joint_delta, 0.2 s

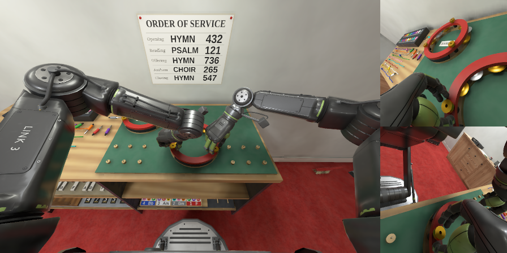R joints 95 40 -104 95 131 -69 -81, 410 -108 75, 1 1 -100, -57 82 1, 34, tips 15 22 124, 24 71 125, 6 71 125, -10 41 66, -21 39 59. L joints 104 13 -111 110 79 -101 151, 422 73 75, 0 0 -100, -56 -83 0, 33, tips 15 -23 124, 24 -71 125, 6 -71 125, -10 -40 66, -22 -39 59. Torso joints 347. Base. Head 0 46. Camera 103 -1 517, 70 0 -72, 0 -100 0

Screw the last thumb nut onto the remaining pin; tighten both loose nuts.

R501500500500500500501497t500503500i500497500m500497500r500500500l500500500 L500500501498501500498496t500496500i500503500m500503500r500500500l500500500 B500500500
